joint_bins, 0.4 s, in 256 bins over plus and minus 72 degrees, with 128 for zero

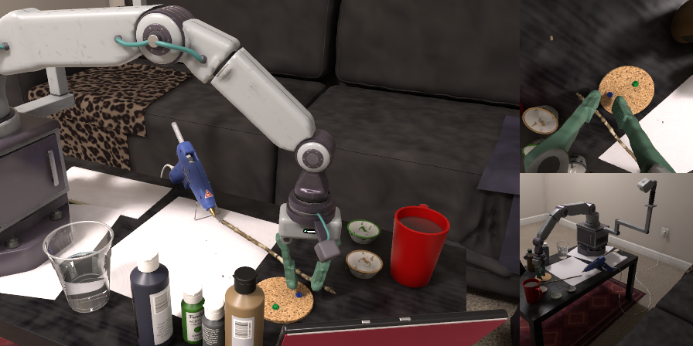R joints -8 77 53 1 50 -100, 545 76 41, 0 1 -100, -95 -30 -1, 21. Camera 678 -470 502, -33 83 -45, 92 38 3

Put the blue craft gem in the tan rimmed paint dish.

129 130 130 128 124 131 46
